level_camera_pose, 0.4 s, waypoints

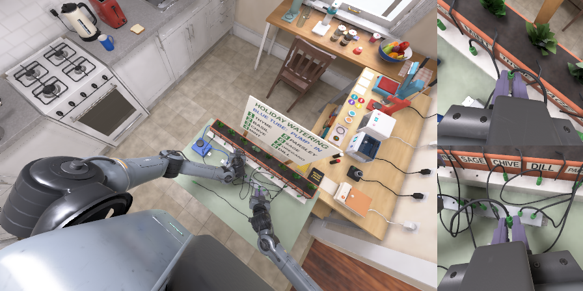R 227 873 9, 19 75 63, 96 0 -29, 11. L 118 913 260, 9 74 66, 99 0 -13, 10. Base. Camera 1891, 0 95 32, 100 0 0
R557718252519575563596500471011 L530728315509574566599500487010 B500500500

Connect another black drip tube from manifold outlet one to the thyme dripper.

R557718252519575563596500471000 L530732315509574566599500487000
